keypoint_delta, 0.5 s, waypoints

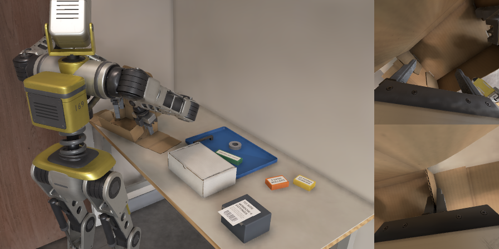R -168 848 1572, 23 93 28, 76 0 -65, 2. L -323 781 1658, 6 100 1, -1 1 -100, 97. Base. Camera 865, 0 46 89, 100 -1 0

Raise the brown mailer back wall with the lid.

R503512502501502494494502500 L486478523414499523557502472 B500500500
